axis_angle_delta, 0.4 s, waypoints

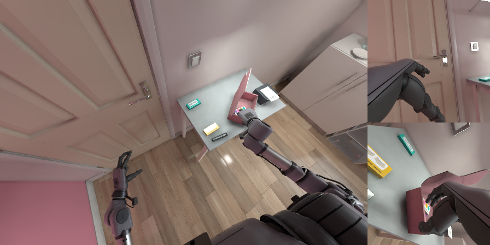R 377 -497 111, 4 -47 -88, 100 -5 7, 49, tips 15 15 124, 23 79 125, 5 79 125, -11 40 66, -27 38 59. L 401 174 113, 55 -56 -62, -79 -13 -59, 96, tips 15 12 123, 26 -105 124, 5 -106 125, -11 -40 66, -27 -38 60. Base. Camera 216 -25 783, 39 -17 -90, -40 -91 0

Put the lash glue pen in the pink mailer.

right position: -2.9 9.5 -2.0; rotation: 0.98 -0.06 0.17 4.8; gripper: 4.9; thumb: 0.0 0.0 0.0; index: 0.0 0.1 0.0; middle: 0.0 0.1 0.0; ring: 0.0 0.0 0.0; little: 0.0 0.0 0.0
left position: 0.0 0.0 0.0; thumb: 0.0 0.0 0.0; index: 0.0 0.0 0.0; middle: 0.0 0.0 0.0; ring: 0.0 0.0 0.0; little: 0.0 0.0 0.0
base: 0.0 0.0 0.0
